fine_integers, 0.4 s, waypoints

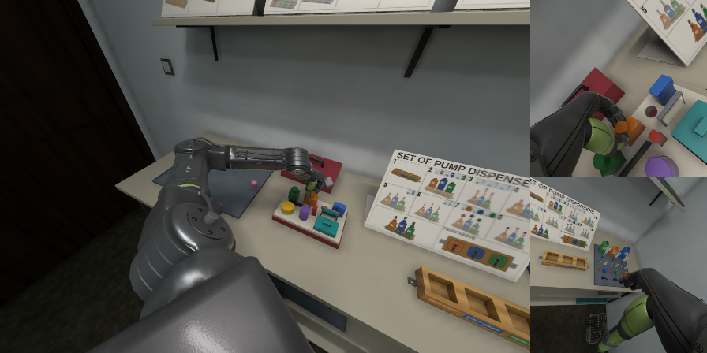R 333 -335 464, -1 0 -100, 100 0 -1, 96, tips 15 -12 123, 21 106 124, 4 106 125, -13 107 122, -28 104 102. L 478 384 89, 0 0 -100, -99 -17 0, 16, tips 15 -32 124, 23 -65 125, 6 -62 125, -10 -40 59, -21 -40 53. Base. Head 58 40. Camera 66 72 589, 41 64 -65, 85 -53 0
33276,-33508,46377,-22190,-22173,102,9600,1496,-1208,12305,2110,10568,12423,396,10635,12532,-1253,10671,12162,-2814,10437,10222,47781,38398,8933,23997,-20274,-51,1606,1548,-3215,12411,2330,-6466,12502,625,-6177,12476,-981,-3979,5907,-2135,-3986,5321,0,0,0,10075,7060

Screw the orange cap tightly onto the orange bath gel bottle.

33358,-33500,46349,-22198,-22179,104,9600,1492,-1200,12307,2112,10562,12425,393,10631,12533,-1256,10666,12164,-2816,10434,10224,47899,38353,8881,16775,-26589,103,136,1639,-4855,11901,2225,-5653,12294,602,-5477,12172,-985,-4079,5683,-2124,-4067,5195,-3,-9,-2,10071,7058
